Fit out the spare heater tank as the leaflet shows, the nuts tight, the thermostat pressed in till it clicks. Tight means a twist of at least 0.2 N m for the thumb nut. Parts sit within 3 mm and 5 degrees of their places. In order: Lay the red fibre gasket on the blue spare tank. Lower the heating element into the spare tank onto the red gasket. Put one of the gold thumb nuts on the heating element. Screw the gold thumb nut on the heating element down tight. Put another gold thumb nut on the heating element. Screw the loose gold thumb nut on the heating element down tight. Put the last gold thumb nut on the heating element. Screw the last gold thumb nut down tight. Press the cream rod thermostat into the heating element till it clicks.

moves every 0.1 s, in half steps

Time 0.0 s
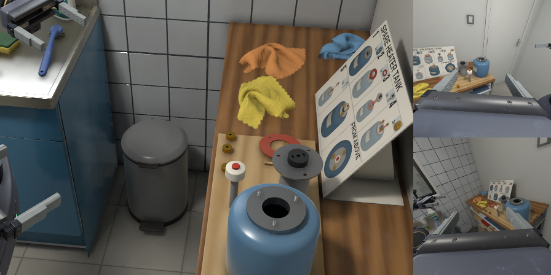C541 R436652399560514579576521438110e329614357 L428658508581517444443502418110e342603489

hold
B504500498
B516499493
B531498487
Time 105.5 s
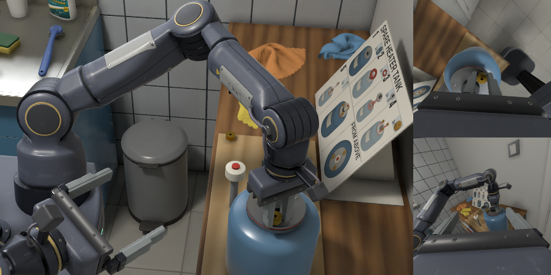C541 R476652386570514570567521429110e364614359 L534702421501600500406500466024e497644490

L493498501500614500500
L493498501500618500500
L493498501500614500495
L494498504500614500500
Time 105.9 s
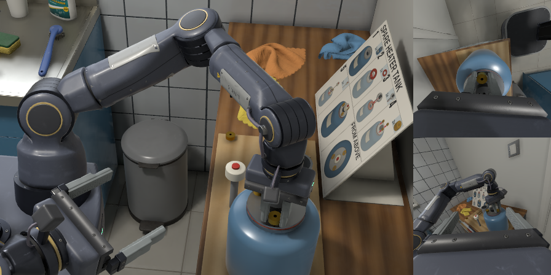C541 R476652386570514570567521429110e364614359 L533702421501600500412501547024e499648492

L494498504500606500510
L496498503500570500506e506518501
L497498501500526500500
L498498499500464500500
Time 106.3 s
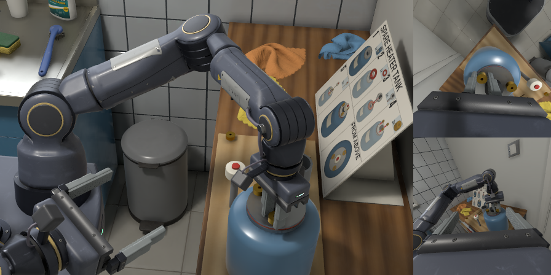C541 R476652386570514570567521429110e364614359 L533702422500600499446501584024e499652492

L499498497500412500500
L501500498499390502500
L503498499500386500500
L504498502500384500500e496486496
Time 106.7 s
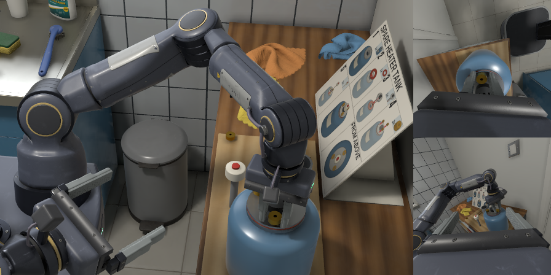C541 R476652386570514570567521429110e364614359 L533702421500600500404500529030e498647491

L502498501500386500500
L504500502500384500500
L502498501500394500495
L499498502500428500500
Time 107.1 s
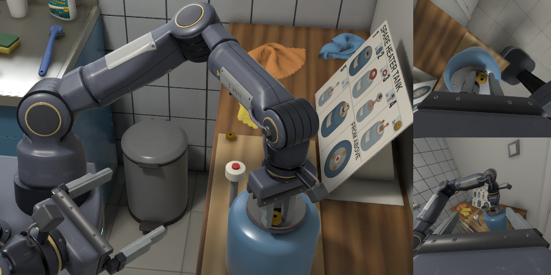C541 R476652386570514570567521429110e364614359 L534702421500600500414500449030e497644490

L499498502500476500500
L497500501498536499500
L496500500498586499495
L494498499500612500500
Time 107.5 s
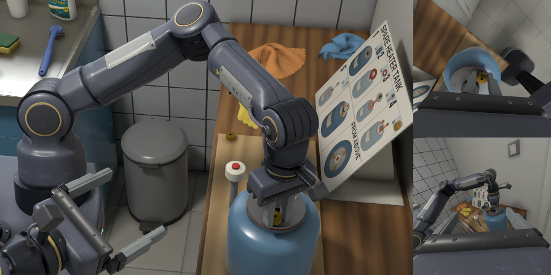C541 R476652386570514570567521429110e364614359 L534702421500600499406500465024e497644491

L493498501501616498500
L493498501500614500505e510526507
L493498501500614500500
L494498504500614500500
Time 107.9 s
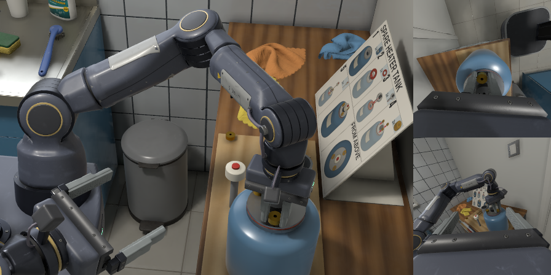C541 R476652386570514570567521429110e364614359 L533702421500600500412500547024e499649492

L494498504500606500510
L495498502500572500506
L497498501500524500500
L498498499500464500500
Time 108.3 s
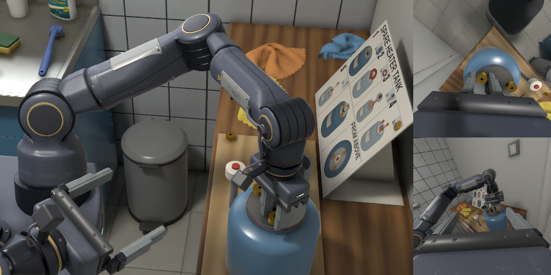C541 R476652386570514570567521429110e364614359 L533702422500600500446500584034e499651492

L501500498500414500500e497490496
L501500498500388500500
L503498499500386500500
L502498501500386500500
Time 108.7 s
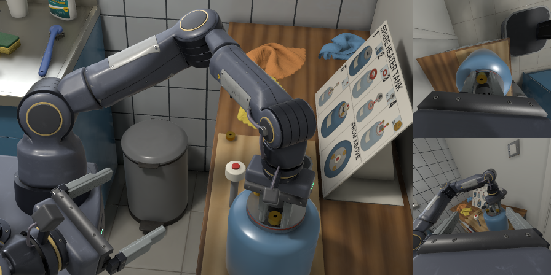C541 R476652386570514570567521429110e364614359 L533702421500600500404500528030e498648491

L502498501500386500500
L502498501498388499500e493486496
L504498502498394499495
L501500503500428500500
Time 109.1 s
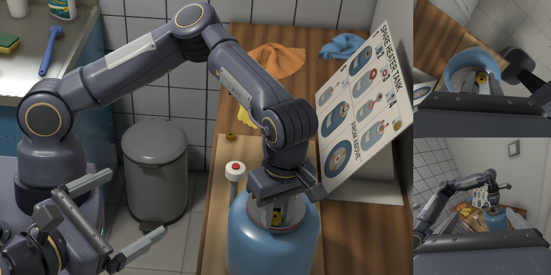C541 R476652386570514570567521429110e364614359 L534702421500600500414500450030e497644490

L499498502500474500500
L496498500500538500500
L496498500500586500500
L494500499500610500495
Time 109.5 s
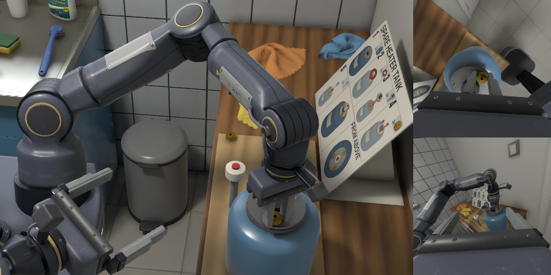C541 R476652386570514570567521429110e364614359 L534702421500600500406500465025e497644490

L494500499500614500500
L493500501500616500500e510524507
L493500501500614500500
L495500502500616500500
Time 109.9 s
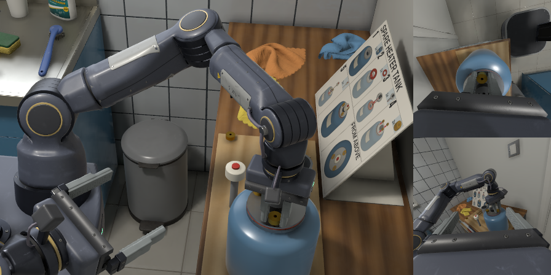C541 R476652386570514570567521429110e364614359 L533702421500600500411500545025e499649491

L494500504500610500510
L495498502500570500506
L496498500499524502500
L498498499499464502500e501502498
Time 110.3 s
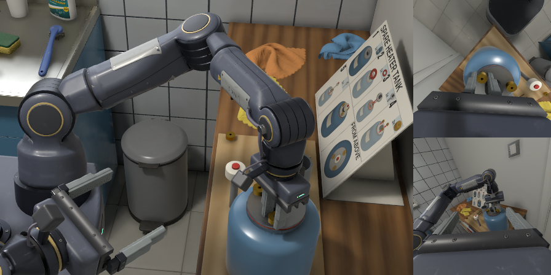C541 R476652386570514570567521429110e364614359 L533702422500600500446500584030e499651492

L501500498500414500500
L501500498500390500500
L503498499500386500500
L502498501500386500500
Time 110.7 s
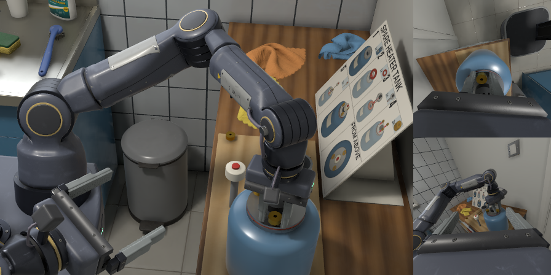C541 R476652386570514570567521429110e364614359 L533702421500600500404500528030e498648491

L502498501500386500500e495486497
L504498502501384498500
L504498502500394500495
L501498503500428500500
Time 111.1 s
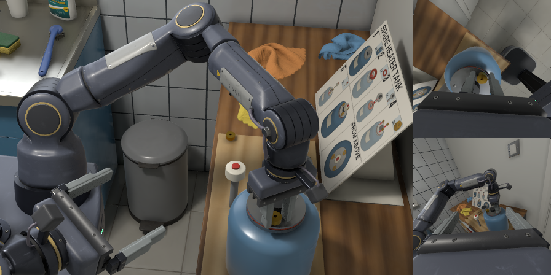C541 R476652386570514570567521429110e364614359 L534702421500600500413500450030e497644490

L499498502500474500500
L496498500498536499495
L494498499498586499500
L494498499500610500500
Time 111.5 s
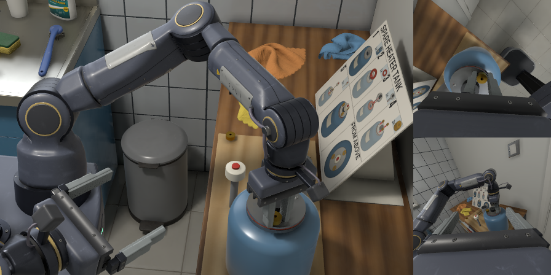C541 R476652386570514570567521429110e364614359 L534702421500600499406500465024e497645491

L493498501501616498500
L493498501500614500495e510526507
L493500501500614500500
L494500504500614500500
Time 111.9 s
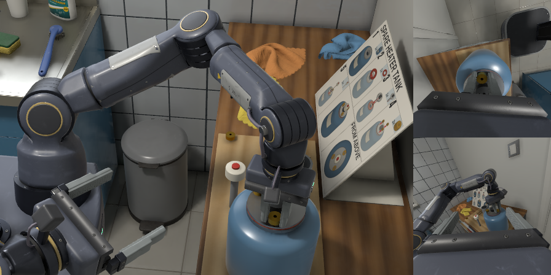C541 R476652386570514570567521429110e364614359 L533702421500600500412500547024e499649492

L494498504500606500500
L496498503500570500500
hold
L497498501500504500500
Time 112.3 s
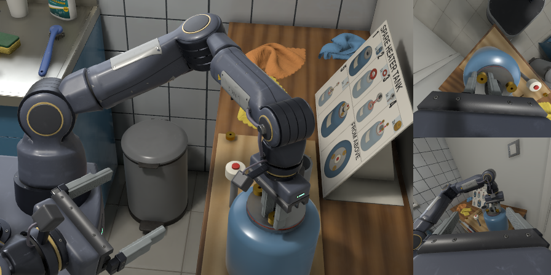C541 R476652386570514570567521429110e364614359 L533702422500600500445501584024e499651492

hold
hold
L497498501500504500510
L497498501500500500506
L498498499500458500500
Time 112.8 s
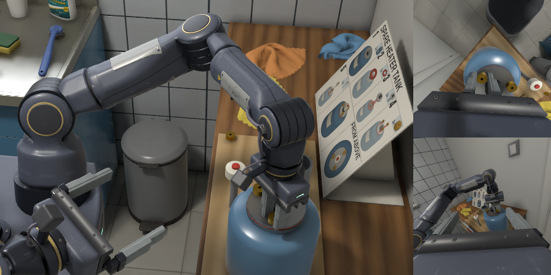C541 R476652386570514570567521429110e364614359 L533702422500600500447501585024e499651492

L499498497500412500500e498492495
L501500498500390500500
L503500499500388500500
L504498502500386500500
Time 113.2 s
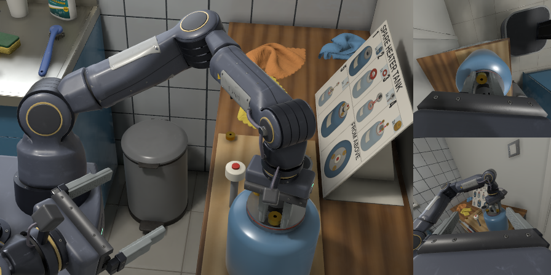C541 R476652386570514570567521429110e364614359 L533703421500600500404500529030e499648491

L502498501500386500500
L502498501500384500500
L502498501498394499495
L501498503498430499500
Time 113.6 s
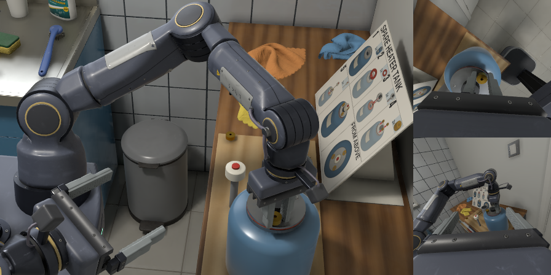C541 R476652386570514570567521429110e364614359 L534702421500600500414500449025e497643490

L499498502500474500495
L497498501500536500500e506514501
L496498500500588500500
L494498499500610500500
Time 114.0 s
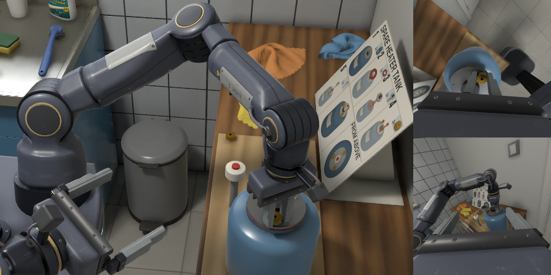C541 R476652386570514570567521429110e364614359 L534702421500600500406500466024e497645490

L493498501500614500495
L493498501500614500500
L495498502500614500500e510526507
L494498504500614500500
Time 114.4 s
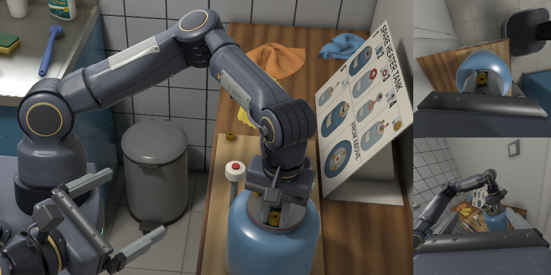C541 R476652386570514570567521429110e364614359 L533702421500600500412500547023e499649491

L494498504500608500510
L496498503500572500507
L497498501500524500500
L498498499500464500500
